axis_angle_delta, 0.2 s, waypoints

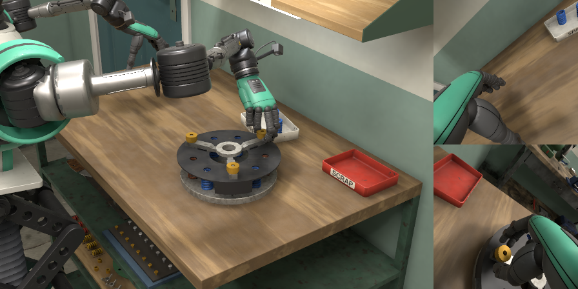R 573 -260 93, -1 -1 -100, -11 -99 1, 36, tips 15 21 124, 24 72 125, 6 73 125, -10 40 66, -21 39 59. L 485 154 149, 0 0 -100, -100 0 0, 96, tips 15 12 123, 21 -106 124, 4 -106 125, -13 -107 122, -28 -104 102. Base. Camera -244 -1310 796, 48 73 -48, 84 -55 0

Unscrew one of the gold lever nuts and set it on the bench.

right position: 0.0 0.1 0.2; rotation: -0.03 0.00 -1.00 13.7; gripper: 3.6; thumb: 0.0 -0.1 0.0; index: 0.0 0.0 0.0; middle: 0.0 0.0 0.0; ring: 0.0 0.0 0.0; little: 0.0 0.0 0.0
left position: 0.0 0.0 0.0
base: 0.0 0.0 0.0
